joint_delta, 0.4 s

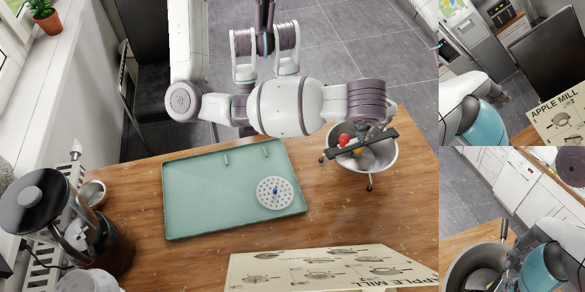R joints 54 12 -62 98 75 -83 -48, 470 197 936, 0 0 -100, -48 88 0, 11, tips 22 43 153, 34 75 154, 8 74 154. L joints 62 29 -31 100 33 -98 33, 770 183 1175, 0 0 -100, -100 0 0, 119, tips 22 14 152, 30 -130 154, 6 -130 154. Torso joints 560. Camera 962 -180 1645, -59 -5 -81, 8 99 -12

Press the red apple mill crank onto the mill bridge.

R498500498498498502498489t502535485i496482493m500481490
